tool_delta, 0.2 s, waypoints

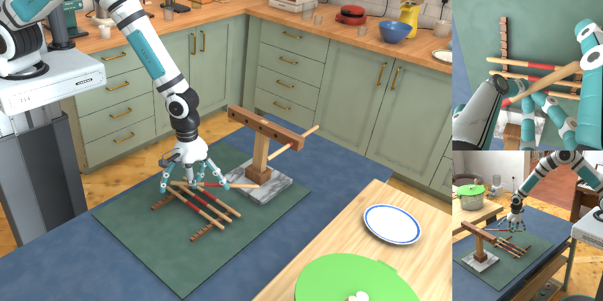R -59 715 859, 13 99 -8, 5 7 100, 9, tips 0 -11 146, 89 -29 145, 7 11 146, -7 11 145, -94 -30 143. Base. Camera 857, 3 57 82, 100 -5 0

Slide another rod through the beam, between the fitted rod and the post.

R455483469501496463491t500515491i501500500m493489492r506490493l500500500 B500500500
